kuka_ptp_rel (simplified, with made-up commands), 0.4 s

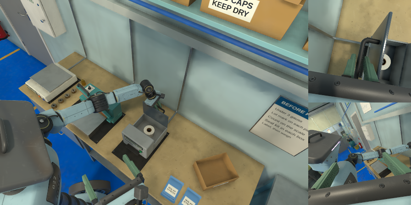R joints 84 23 -27 89 -41 83 -15, 343 -60 1520, -45 88 -13, 88 42 -21, 110. L joints 57 39 -30 38 -118 72 -65, 611 493 975, 38 -18 -91, -70 -70 -15, 20. Torso joints 401. Camera 427 -250 2078, 12 58 -81, 99 -15 3

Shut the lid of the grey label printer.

L: PTP_REL {A1 0.19, A2 -0.26, A3 -0.06, A4 -0.60, A5 -0.03, A6 -0.22, A7 -0.34}
L: GRIP(0.0)
